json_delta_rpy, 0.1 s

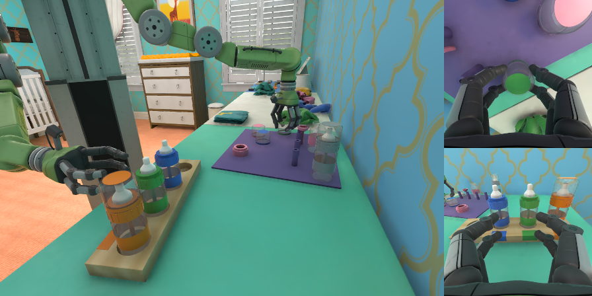R 449 82 96, 51 85 -14, 86 -52 0, 61, tips 19 -39 147, 18 38 146, -18 38 147, -18 -39 147. L 243 714 39, 0 0 -100, -98 -22 0, 33, tips 20 24 145, 18 -25 146, -18 -25 146, -18 25 145. Base. Camera 925 160 322, -85 33 -40, 38 92 -5

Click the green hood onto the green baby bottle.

{"left": {"position": {"x": 0.9, "y": -3.0, "z": 10.0}, "grip": 0.14}}
